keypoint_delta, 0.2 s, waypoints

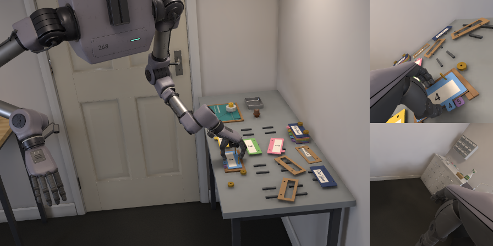R -449 681 981, 0 100 0, 53 0 -85, 96, tips 15 -12 123, 26 105 124, 5 106 125, -16 106 122, -40 102 103. L 131 884 1430, 0 100 0, -100 0 -7, 51, tips 15 -14 124, 23 -80 125, 5 -80 125, -11 -40 65, -27 -37 59. Base. Camera 1709, -4 45 89, 100 8 0

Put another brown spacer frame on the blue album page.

L500496500495499500504499500t500501500i500499500m500499500r500500501l500500500 B500500500
